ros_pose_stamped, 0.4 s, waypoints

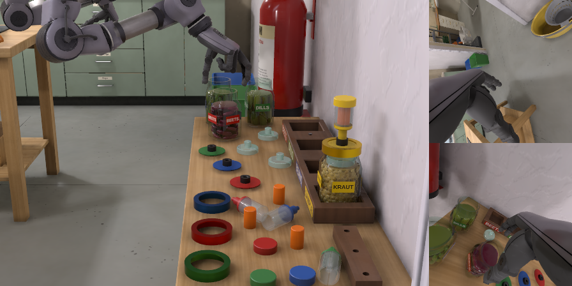R 359 -377 156, 0 0 -100, 81 -58 0, 87, tips 15 -5 125, 25 97 125, 5 98 125, -11 40 66, -27 37 59. L 274 436 180, -48 48 -73, -87 -29 39, 96, tips 15 12 123, 26 -105 124, 5 -106 125, -16 -106 122, -40 -102 103. Base. Camera -376 -1706 507, 44 84 -33, 88 -47 0
right_pose: {position: {x: 0.3589, y: -0.3774, z: 0.1561}, orientation: {x: 0.889, y: 0.458, z: 0.002, w: 0.000}}
right_gripper: {position: 0.0872}
right_thumb: {thumb_x: 0.0150, thumb_y: -0.0047, thumb_z: 0.1245}
right_index: {index_x: 0.0251, index_y: 0.0973, index_z: 0.1252}
right_middle: {middle_x: 0.0050, middle_y: 0.0977, middle_z: 0.1253}
right_ring: {ring_x: -0.0113, ring_y: 0.0401, ring_z: 0.0659}
right_little: {little_x: -0.0270, little_y: 0.0374, little_z: 0.0595}
left_pose: {position: {x: 0.2742, y: 0.4362, z: 0.1799}, orientation: {x: -0.716, y: 0.596, z: 0.363, w: 0.030}}
left_gripper: {position: 0.0960}
left_thumb: {thumb_x: 0.0150, thumb_y: 0.0120, thumb_z: 0.1231}
left_index: {index_x: 0.0259, index_y: -0.1054, index_z: 0.1244}
left_middle: {middle_x: 0.0050, middle_y: -0.1062, middle_z: 0.1253}
left_ring: {ring_x: -0.0161, ring_y: -0.1064, ring_z: 0.1217}
left_little: {little_x: -0.0397, little_y: -0.1020, little_z: 0.1032}
base: {forward: 0.0000, left: 0.0000, turn_left: 0.000}

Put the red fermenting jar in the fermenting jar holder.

right_pose: {position: {x: 0.3572, y: -0.3769, z: 0.1231}, orientation: {x: 0.890, y: 0.457, z: 0.003, w: 0.001}}
right_gripper: {position: 0.0591}
right_thumb: {thumb_x: 0.0151, thumb_y: 0.0108, thumb_z: 0.1247}
right_index: {index_x: 0.0236, index_y: 0.0810, index_z: 0.1252}
right_middle: {middle_x: 0.0050, middle_y: 0.0820, middle_z: 0.1253}
right_ring: {ring_x: -0.0112, ring_y: 0.0401, ring_z: 0.0652}
right_little: {little_x: -0.0267, little_y: 0.0374, little_z: 0.0597}
left_pose: {position: {x: 0.2742, y: 0.4363, z: 0.1800}, orientation: {x: -0.716, y: 0.596, z: 0.363, w: 0.030}}
base: {forward: -0.0001, left: -0.0001, turn_left: 0.000}
